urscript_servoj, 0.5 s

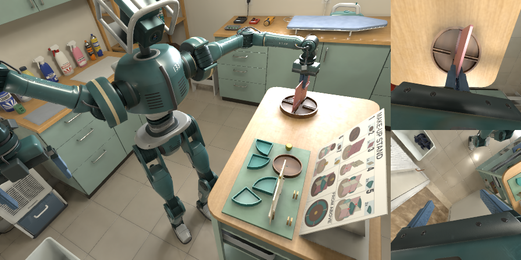R joints 13 134 -8 98 133 -92 1, 321 -467 1273, 0 0 -100, 0 100 0, 110. L joints 116 100 -117 81 -94 88 -97, 301 649 1006, 0 0 -100, -98 -19 0, 4. Torso joints 473. Base. Camera 822 -325 1667, -65 39 -65, 61 78 -14
servoj([0.2279, 2.3329, -0.1386, 1.7158, 2.3239, -1.5986, 0.0101]) # right
rq_move(0) # right
servoj([2.0217, 1.7440, -2.0354, 1.4138, -1.6447, 1.5366, -1.6886]) # left
rq_move(246) # left
set_torso([0.473])
set_base([0.000, 0.000, 0.0000])

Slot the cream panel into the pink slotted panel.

servoj([2.0205, 1.7437, -2.0373, 1.4145, -1.6451, 1.5337, -1.6878]) # left
rq_move(200) # left
